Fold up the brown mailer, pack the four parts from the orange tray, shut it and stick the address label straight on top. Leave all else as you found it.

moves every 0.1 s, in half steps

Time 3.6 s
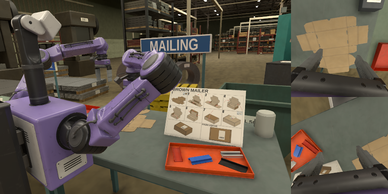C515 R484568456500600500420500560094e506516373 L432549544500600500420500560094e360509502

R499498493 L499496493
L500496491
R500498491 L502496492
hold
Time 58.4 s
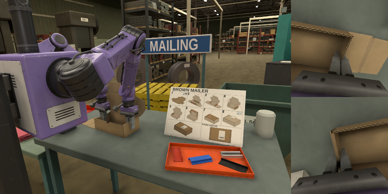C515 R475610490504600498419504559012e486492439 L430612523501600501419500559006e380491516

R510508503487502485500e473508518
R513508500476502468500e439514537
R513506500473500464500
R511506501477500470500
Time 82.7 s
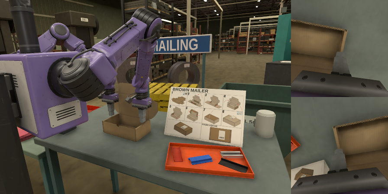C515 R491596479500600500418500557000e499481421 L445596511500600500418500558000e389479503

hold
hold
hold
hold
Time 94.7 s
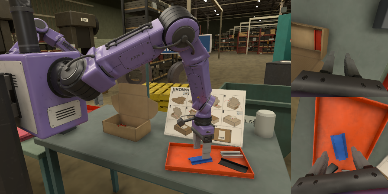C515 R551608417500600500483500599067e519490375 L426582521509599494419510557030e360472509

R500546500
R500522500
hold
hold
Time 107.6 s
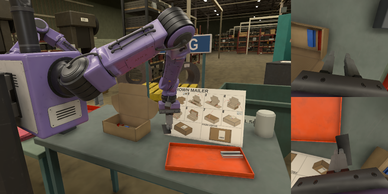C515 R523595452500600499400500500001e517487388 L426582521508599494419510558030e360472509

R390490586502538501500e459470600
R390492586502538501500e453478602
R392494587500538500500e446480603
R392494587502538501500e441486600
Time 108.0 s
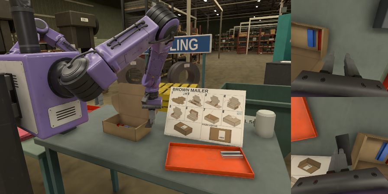C515 R502593468501600500403501526001e509482406 L426582521508599494419510557030e360472509

R390494586502538501500e435492597
R390494586502538501500
R393498583502536501500
R410518571501532503500
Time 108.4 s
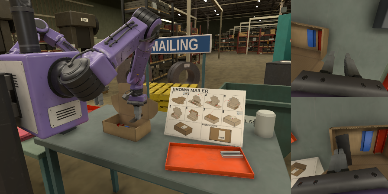C515 R483592483501600500412501547001e497481423 L426582521508599494419510557030e360472509

R429544556501524503500
R459576533502516501500e470552561
R480600517
R496606503
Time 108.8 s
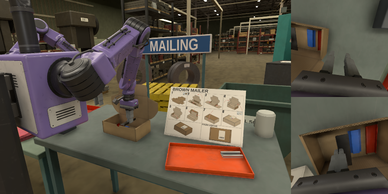C515 R474603490500600500418500558001e490488434 L426582521509599494419510557030e360472509

R502594501
R503562499500498500500
R503530499
hold
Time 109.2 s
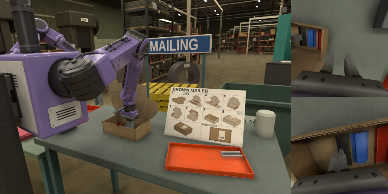C515 R474616491500600499418500557001e489496439 L426582521508599494419510558030e360472509

hold
hold
hold
R500500500500500500513
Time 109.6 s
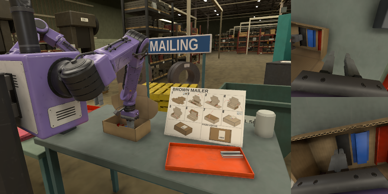C515 R474616490500600500418500557002e489496439 L426582521508599494419510557030e360472509

hold
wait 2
R500492500
R500454500
R503410499e512440463
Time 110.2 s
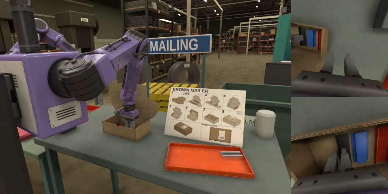C515 R474614490500600499418500557014e489495438 L426582521508599494419510557030e360472509

R507380495e517424448
R516382486500502500500e521428441
R543414468500512500500e526442439
R572450451500522500500e536458437
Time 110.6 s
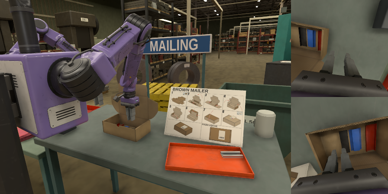C515 R476595489500600500419500558014e492482429 L426582521509599494419510557030e360472509

R598482433499530502500
R609496425499532502500
R614502421497532501500
R614504421498532499500e544492430
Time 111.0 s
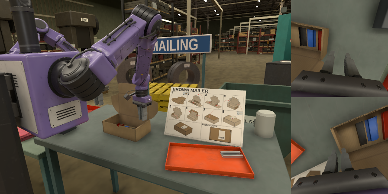C515 R494593477499600500431499572014e500478417 L426582521508599494419510557030e360472509

R614504421498530499500e542496429
R614504421500532500540e543502428
R615504423500532500540e537504431
R617508427499532497529e537512436
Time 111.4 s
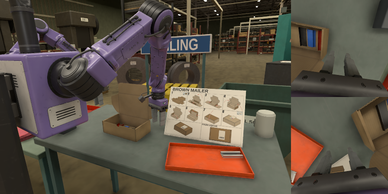C515 R514593463499600500446499584055e507478405 L426582521509599494419510557030e360472509

R618512429499532497500e533518443
R619514432498532499500e533524447
R621514433500532500500e531528451
R621514433498532499500e530532454
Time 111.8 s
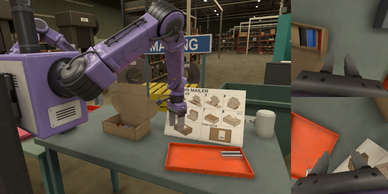C515 R534595451499600500463500593061e513482395 L426582521509599494419510557030e360472509

R621514433499530497500
R621514433498532499500
R620512435500532500500
R620514435500532500500
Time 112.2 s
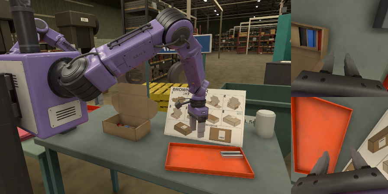C515 R555598439499600500481500598061e518488388 L426582521509599494419510557030e360472509

R620514435501530498500e524552479
R621514433499532497500e523558485
R621514433499532497500e523566489
R614512438499530497500e519566503
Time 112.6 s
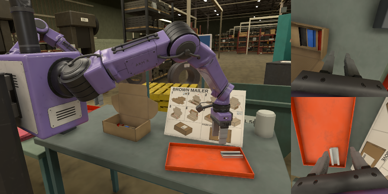C515 R574600429499600500498500600061e522498385 L426582521509599494419510557030e360472509

R580510457501520498500
R541504480501510498500
R511500496
hold
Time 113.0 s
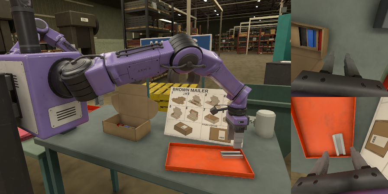C515 R587602422500600500509500600061e523505386 L426582521508599494419510558030e360472509

hold
R497532501
R500564500500500500497
R498584499
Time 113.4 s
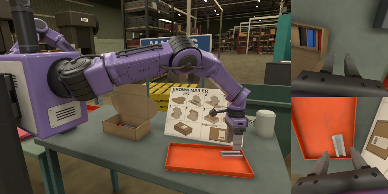C515 R586606422500600500509500600057e524507387 L426582521509599494419510557030e360472509

R500574500
R499546502
R500520500
hold
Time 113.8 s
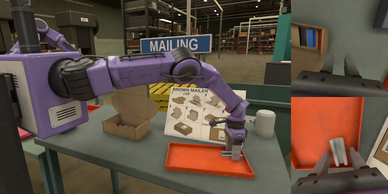C515 R586616422500600500509500600058e524514390 L426582521508599494419510557030e360472509

hold
R500500500500500500460
R500500500500500500460
R500500500500500500460
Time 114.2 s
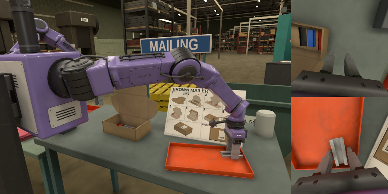C515 R586616422500600500509500600034e524514390 L426582521508599494419510557030e360472509

R498500499500500500466
hold
hold
R495458502500490500500
R487420509500480500500
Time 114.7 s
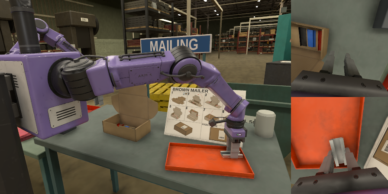C515 R586613423500600500507500600034e524513389 L426582521508599494419510557030e360472509

R461406525500472500500
R429428538500470500500e487422473
R402456554499468502500e483430485
R388472562499468502500e482438496
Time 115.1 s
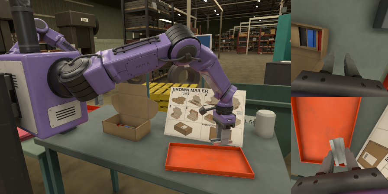C515 R574601429500600500489500599034e522499385 L426582521508599494419510557030e360472509

R382480566499468502500e479442510
R380482565500470500500e478446518
R380482565500470500500e477452524
R378482564500470500500
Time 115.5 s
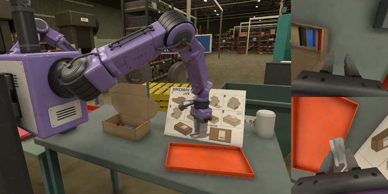C515 R554598440501600500471500596034e518489387 L426582521508599494419510557030e360472509

R379482567499468502500
R379482567499470502500
R379482567499470502500e471468544
R379482567502470501500
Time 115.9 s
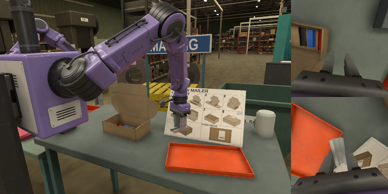C515 R533596452500600499454501589034e513482395 L426582521508599494419510557030e360472509

R382484566502468501500
R384486567502468501500
R384488571499470502500e467486562
R385490574499470502500e466494563
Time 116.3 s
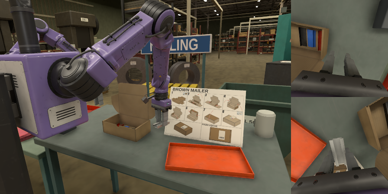C515 R513593464500600499438501579034e507478404 L426582521508599494419510558030e360472509

R385492577500470500500e465500565
R387494578502470501500
R388494576502470501500
R391498575502470501500
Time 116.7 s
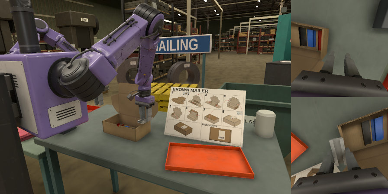C515 R493592477500600500425500566034e500478416 L426582521508599494419510557030e360472509

R406518562500474500500
R427544551500480500500e472538564
R458576530
R479598514
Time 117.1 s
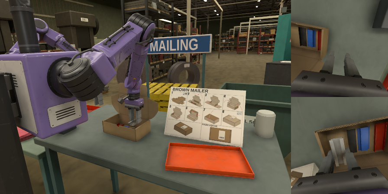C515 R481601486500600499418501557034e494484428 L426582521509599494419510557030e360472509

R496606503502498501500
R501594498
R503562499
hold
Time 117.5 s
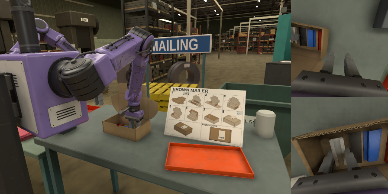C515 R481615486500600500417500556034e493494435 L426582521508599494419510558030e360472509

R503506499
hold
hold
hold
hold
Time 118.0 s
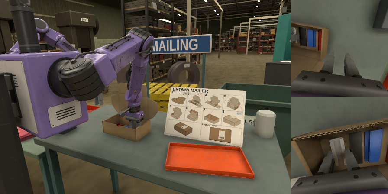C515 R481616486500600500418500557034e493495436 L426582521508599494419510557030e360472509

R500500500500500500510 L496498500493486496500
R500492500500500500508 L493496501486472493500
R500454500e508472479 L491496500478462491500
R500408500e511444461 L490496502476460490500
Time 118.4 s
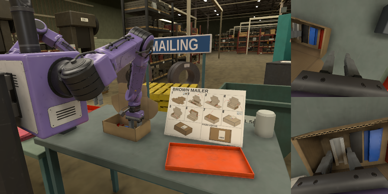C515 R481614486500600500418500557042e493493435 L425582521513599489413516546030e357473510

R506376496e513424442 L488496501476460490500
R511372492502498501500e514424436 L489494499478460491500
R516398490510488503500e523440431 L491494500479460489500
R519426489520476505488e535460426 L493494501479460489500
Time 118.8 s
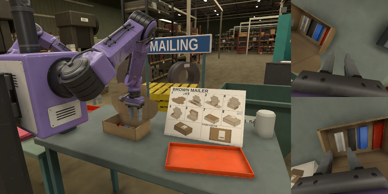C515 R482593485500600502417499555042e496481424 L423581521522595479406526521030e349475512

R523450489526466506500e547478420 L494496504479460489500
R524456488529462505500e553488412 L496496504478462491500
R528460485529462505500 L497496505478460491500
R530460484530462506500 L499496506476460490525
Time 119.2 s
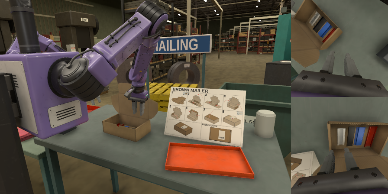C515 R486585483494598518407488535030e504478410 L422580522533590473406533494030e342479513

R533462483530464506500 L503496513473462491500
R533462483530462506500 L508496520470466494500
R532462485530462504500 L519496530467470495500
R532462485530462504500 L526496538464472495500
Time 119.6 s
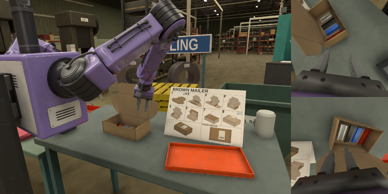C515 R491579480486594532403481514030e514483392 L423579524543585468411534471055e338484516

R532462485529464505500 L532496543464472495500
R532462485529464505500 L535496547462472495500
R531462487530464506500 L538496546462472495500
R531464487530462506500 L538496546462472495500
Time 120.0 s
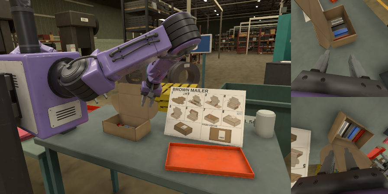C515 R498571478474585545404478485030e520494375 L429579532552574457419526447055e341492520

R527466491530462506500 L537496547463472497500
R523468498529462505500 L535496547463472497500
R519472507530462506500 L535496547464472495500
R514476516530462506500 L537498543462470495500
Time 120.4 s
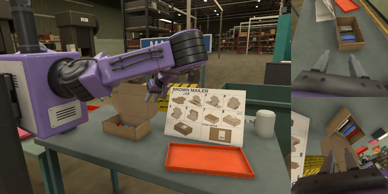C515 R502566477460576552410480460030e522504367 L436578540561562451430514430055e346499524

R510480525530462506500 L539498538464472495500
R506482532531462505500 L544498524466474496500
R501486538531462505500 L564496494478482495500
R496490543530462506500 L579498468
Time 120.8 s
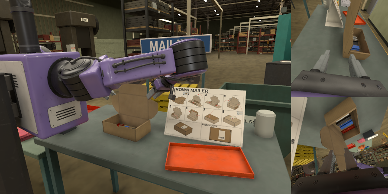C515 R503563481447566554421485440030e524508371 L442578545569552450441501420055e351505526

R493494546530462506500 L565498463
R491498545530464506500 L536500478
R484502546525470504500
R475508546519478503500
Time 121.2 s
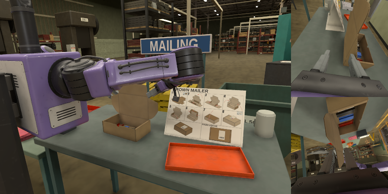C515 R502562489432553550439496421030e525512382 L452578540571550450443500418055e355505526

R464514545511488501500 L496500503500500500500
R460522540 L497500501
R457528537
R458532530
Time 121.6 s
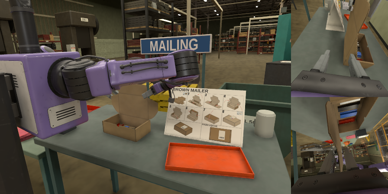C515 R495565497429550549443499418030e524515390 L451578541571550450443500418055e355505526

R470524521
hold
hold
hold
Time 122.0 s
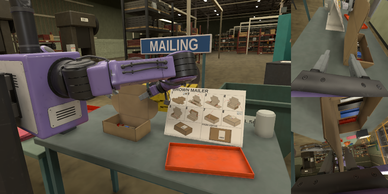C515 R492568500429550549443499418030e524516393 L451578541571550450443500418055e355505526

R501500498500500500470
hold
hold
hold
